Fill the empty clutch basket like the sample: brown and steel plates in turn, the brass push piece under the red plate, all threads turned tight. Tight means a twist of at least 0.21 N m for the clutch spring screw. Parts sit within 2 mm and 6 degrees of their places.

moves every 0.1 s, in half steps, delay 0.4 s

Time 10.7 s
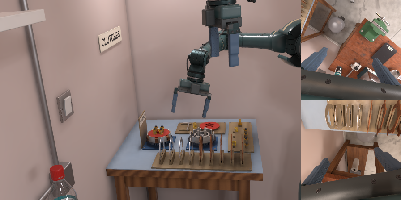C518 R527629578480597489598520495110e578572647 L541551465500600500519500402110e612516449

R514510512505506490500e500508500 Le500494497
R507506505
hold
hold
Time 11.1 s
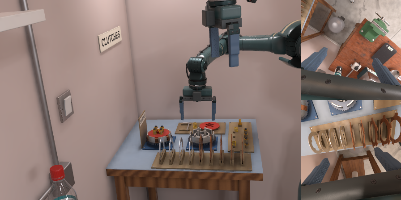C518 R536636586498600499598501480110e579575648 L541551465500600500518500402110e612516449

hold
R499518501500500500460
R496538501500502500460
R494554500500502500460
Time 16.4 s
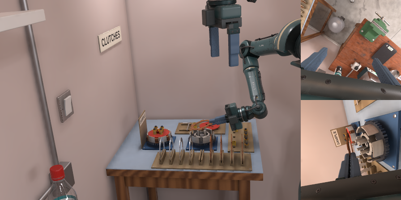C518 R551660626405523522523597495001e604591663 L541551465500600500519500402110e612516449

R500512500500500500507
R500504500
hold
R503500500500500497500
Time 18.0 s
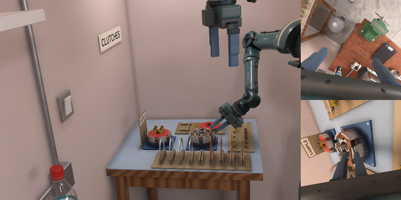C518 R554667626430569516568572486017e613578668 L541551465500600500519500402110e612516449

R503506500
R507502499
R509494498
R510488499
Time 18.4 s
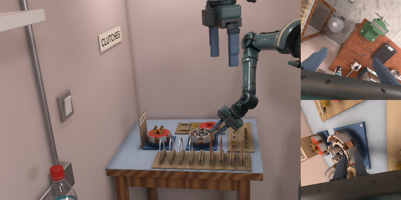C518 R555671626431570516569571485017e611580668 L541551465500600500519500402110e612516449

R507490499
hold
hold
hold
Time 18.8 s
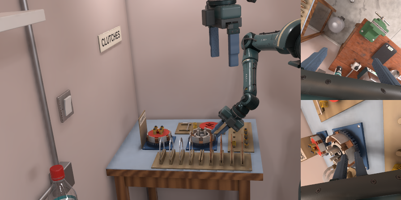C518 R556670626431570516569571485017e612580668 L541551465500600500519500402110e612516449

R499478499
R495458494499500496503
R476458473497500481500
R456468448493500466500
R444476432492500459500
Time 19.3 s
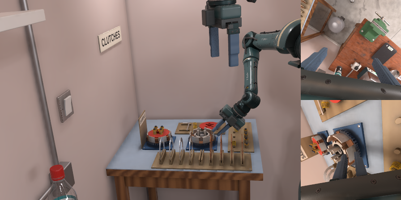C518 R556668625431570516569571485017e613579669 L541551465500600500519500402110e612516449

R440478428491500454500e418510466
R437478425490500453500e402502451
R433476420488500451500
R435478419490500453500
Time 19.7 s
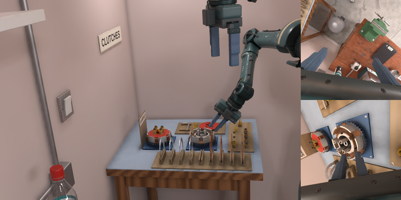C518 R550661618444581513580558483020e608578667 L541551465500600500519499402110e612516449

R441484424491500454500
R455490441492500464500
R469492460494500476500
R484496479496502487500
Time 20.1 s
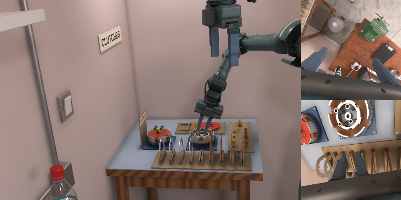C518 R535655601475597506594526479020e586578654 L541551465500600499519499402110e612516449

hold
hold
hold
hold
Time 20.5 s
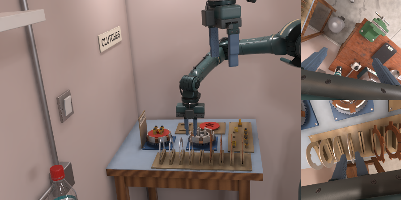C518 R525653589499600500598501479020e575579643 L541551465500600500518499402110e612516449

hold
R500502503
hold
hold
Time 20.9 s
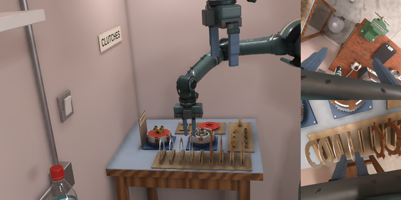C518 R525653589499600500598501478020e575579643 L541551465500600500519500402110e612516449

R500502500
R500514500
R500526500
R500528500
R500522500
R500514500
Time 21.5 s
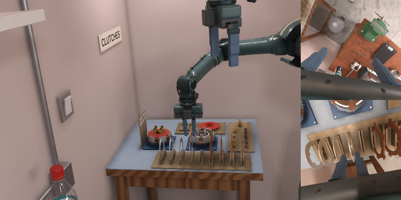C518 R525654590499600500598501478020e575580643 L541551465500600500519500402110e612516449

R500508500500500500479
hold
hold
hold
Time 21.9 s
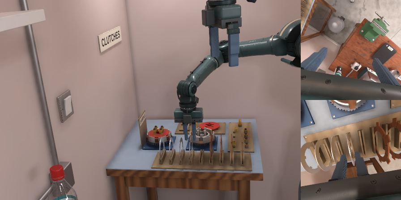C518 R525659590499600500598501478020e575582642 L541551465500600500519500402110e612516449

hold
hold
R500494500
R500474500
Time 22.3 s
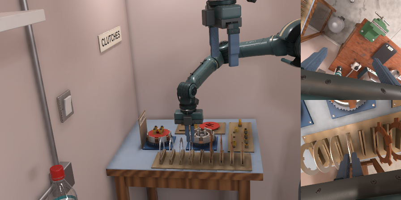C518 R525660590499600500598501478001e575582642 L541551465500600500519500402110e612516449

R501456501500500503500
R510456518505500520500e525470537
R519468536508500539500
R527482548510500550500
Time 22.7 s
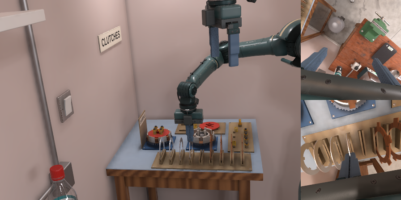C518 R525656590499600500598501478001e575581642 L541551465500600500519500402110e612516449

R532494550512498554500
R533500551512498554500
R533504551512500554500
R534506555513500556500
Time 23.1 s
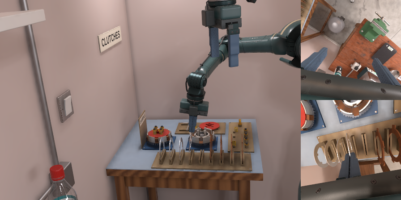C518 R530650598469595507593532479001e584577653 L541551465500600500518500402110e612516449

R534506555512500554500
R535508557512500554500
R537512556512500554500
R539514551510498553500
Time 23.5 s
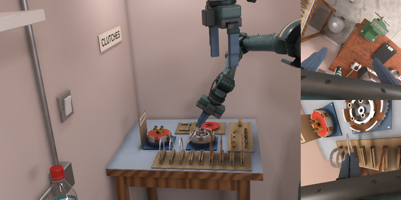C518 R538651610434574515572568485001e599579663 L541551465500600500519500402110e612516449

R539514549509498549500
R532512538508500539500
R521508524504500526500
R511504512502498514500
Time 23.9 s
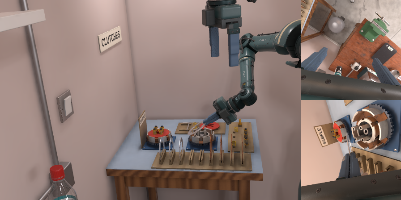C518 R547655622411542520541591492001e608582666 L541551465500600500519500402110e612516449

hold
hold
hold
hold
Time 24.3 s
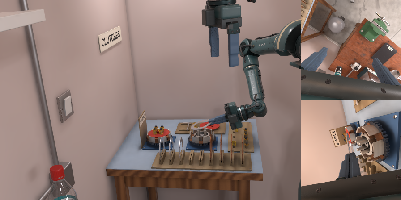C518 R552656626405526520525597495001e608587665 L541551465500600500519500402110e612516449

hold
R499498499
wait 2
R499518501501502504500e481516488
R497534500503502506500
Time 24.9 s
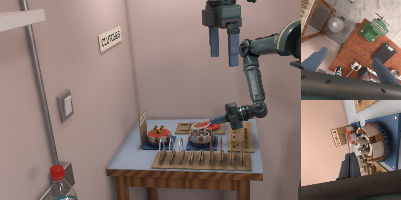C518 R551656626405526520525597495001e607587665 L541551465500600500519500402110e612516449

R497534500501502504500
R500530500500502503500
R500524500
R500520500501500501510
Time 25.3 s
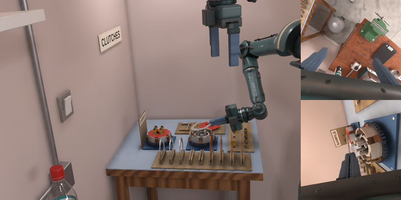C518 R551660626405523521523597496001e604590663 L541551465500600500518500402110e612516449

R500512500500500500507
hold
hold
R503498500
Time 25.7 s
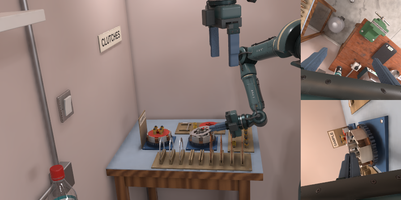C518 R551665626405521522521598496001e602595660 L541551465500600500519500402110e612516449

R510500499
R516500497
R517500495
R516500497
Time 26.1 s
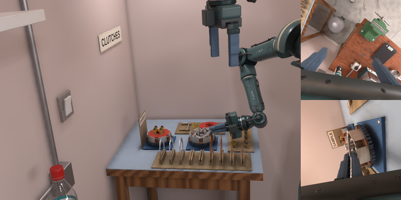C518 R551666626405522522521598495005e602595660 L541551465500600500519500402110e612516449

R510500499
hold
R500500500
hold
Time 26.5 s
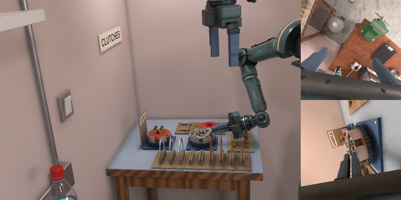C518 R555666626405522522522598496005e603595660 L541551465500600500519500402110e612516449

R500500500500500497513
R497500500498500486500
R496498501496500474500
R499498501493500469500
R499498501492498467500
R497498500495498467500
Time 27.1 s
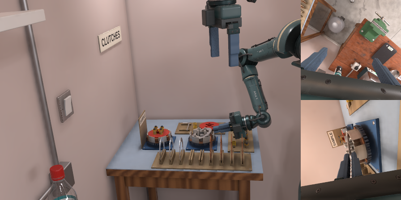C518 R555666626405524521524597495010e603594661 L541551465500600500519500402110e612516449

R499498499495500467500
R500500500492500467500
R500506500492500467500
R501510499494500473500
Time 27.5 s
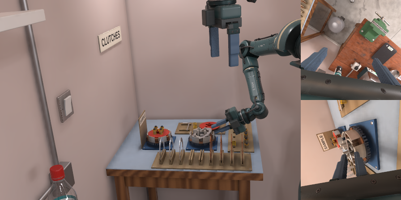C518 R554665626415549519548587491018e609584666 L541551465500600500519500402110e612516449

R501512499497500484500
R500512500
R500512500
R501512501
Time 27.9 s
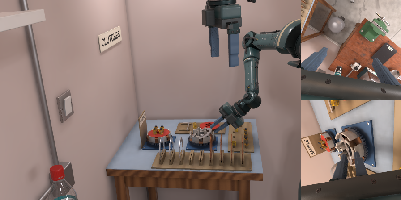C518 R554666626429569516567573486018e613578669 L541551465500600500519500402110e612516449

R501512501
R500510500
R500510500
R500508500
